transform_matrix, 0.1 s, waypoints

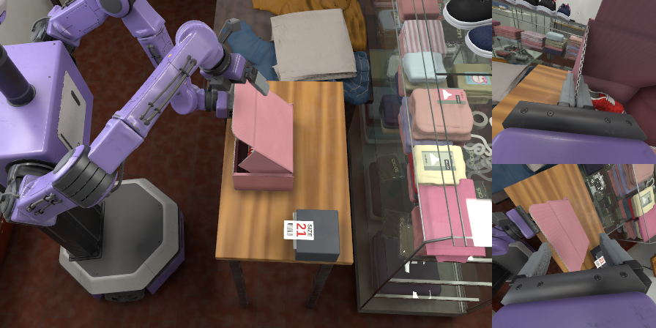R 578 -28 332, 44 10 -89, 83 -43 36, 92. L 617 74 129, 99 -9 -10, -8 -100 4, 6. Camera 559 -689 1196, 0 47 -88, 100 -9 -5
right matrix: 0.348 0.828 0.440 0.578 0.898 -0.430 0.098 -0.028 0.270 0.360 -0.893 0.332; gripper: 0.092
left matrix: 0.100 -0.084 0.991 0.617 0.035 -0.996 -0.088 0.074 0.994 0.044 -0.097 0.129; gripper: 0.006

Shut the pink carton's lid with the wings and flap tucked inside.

right matrix: 0.222 0.932 0.285 0.607 0.971 -0.238 0.023 -0.029 0.090 0.272 -0.958 0.318
left matrix: 0.107 -0.077 0.991 0.619 0.039 -0.996 -0.082 0.074 0.994 0.047 -0.103 0.128; gripper: 0.000
